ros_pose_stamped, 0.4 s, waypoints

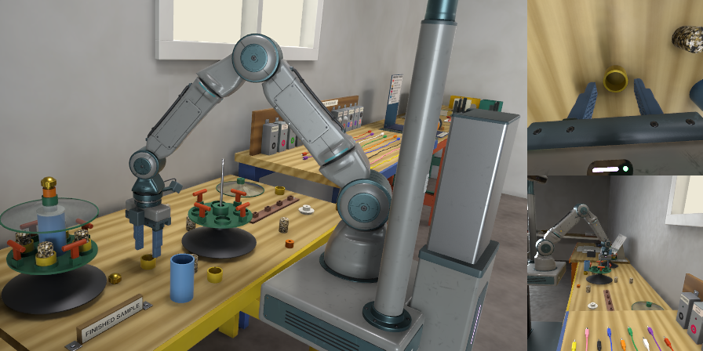R 510 229 51, 0 0 -100, -100 -5 0, 51. Base. Camera -296 884 570, 56 -78 -29, -80 -60 7
pose: {position: {x: 0.5105, y: 0.2288, z: 0.0508}, orientation: {x: -0.725, y: 0.688, z: -0.001, w: 0.002}}
gripper: {position: 0.0514}
base: {forward: 0.0000, left: 0.0000, turn_left: 0.000}

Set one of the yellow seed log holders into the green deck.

pose: {position: {x: 0.5106, y: 0.2279, z: 0.0238}, orientation: {x: -0.725, y: 0.689, z: 0.000, w: 0.003}}
base: {forward: 0.0001, left: 0.0000, turn_left: 0.000}
